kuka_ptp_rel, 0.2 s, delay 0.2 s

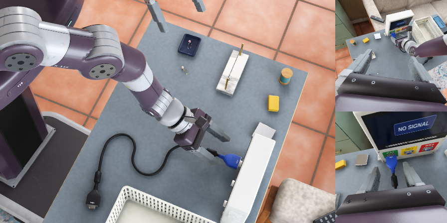R joints -43 83 27 52 48 -39 165, 539 126 71, 79 8 -61, 10 -100 0, 60. L joints 43 -1 49 129 107 43 4, 341 273 333, 63 -32 -71, -44 -90 0, 94. Torso joints 850. Base. Camera 657 -403 1341, -20 40 -90, 88 48 2

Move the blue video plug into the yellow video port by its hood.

R: PTP_REL {A1 1.19, A2 6.83, A3 -5.10, A4 -5.68, A5 3.02, A6 2.79, A7 -4.99}
L: PTP_REL {A1 0.11, A2 -0.03, A3 0.02, A4 0.05, A5 -0.06, A6 0.04, A7 -0.07}
